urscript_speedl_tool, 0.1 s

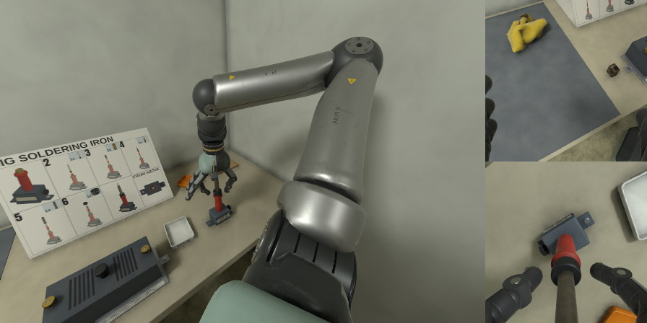R -82 377 444, -1 100 1, -98 -1 -20, 44, tips 0 -31 145, 23 91 138, 0 30 146, -23 92 138. L -574 243 -121, -14 67 73, 99 4 16, 126, tips 0 76 145, 23 -74 147, 0 -74 147, -23 -74 147. Base. Head -67 31. Camera 510, 0 52 86, 100 0 0

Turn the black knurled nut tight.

speedl(in_tool([0.000, 0.000, 0.000, 0.00, 0.00, 0.00]), a=5) # right
rq_move(163) # right
set_thumb([0.000, 0.000, 0.000]) # right
set_index([0.000, 0.028, -0.018]) # right
set_middle([0.000, 0.000, 0.000]) # right
set_ring([0.000, 0.031, -0.033]) # right
speedl(in_tool([0.000, 0.000, 0.000, 0.00, 0.00, 0.00]), a=5) # left
rq_move(0) # left
set_thumb([0.000, 0.000, 0.000]) # left
set_index([0.000, 0.000, 0.000]) # left
set_middle([0.000, 0.000, 0.000]) # left
set_ring([0.000, 0.000, 0.000]) # left
set_base([0.000, 0.000, 0.00])
set_head([0.00, 0.00])
